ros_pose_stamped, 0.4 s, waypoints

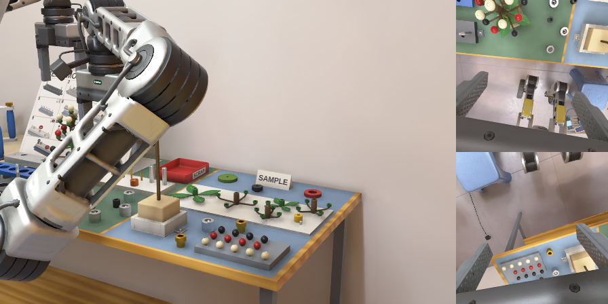R 309 -145 267, 0 0 -100, 0 100 0, 110. L 482 192 323, 0 0 -100, 0 -100 0, 110. Base. Camera -348 -863 527, 78 56 -28, 59 -81 0
right_pose: {position: {x: 0.3091, y: -0.1446, z: 0.2671}, orientation: {x: 0.000, y: 1.000, z: 0.000, w: 0.001}}
right_gripper: {position: 0.1100}
left_pose: {position: {x: 0.4818, y: 0.1918, z: 0.3235}, orientation: {x: -1.000, y: 0.000, z: -0.001, w: 0.000}}
left_gripper: {position: 0.1100}
base: {forward: 0.0000, left: 0.0000, turn_left: 0.000}

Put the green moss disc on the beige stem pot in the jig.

right_pose: {position: {x: 0.3095, y: -0.1443, z: 0.2669}, orientation: {x: 0.000, y: 1.000, z: 0.000, w: 0.000}}
left_pose: {position: {x: 0.4821, y: 0.1932, z: 0.3235}, orientation: {x: -1.000, y: 0.000, z: -0.001, w: 0.000}}
base: {forward: 0.1150, left: 0.0058, turn_left: 0.104}
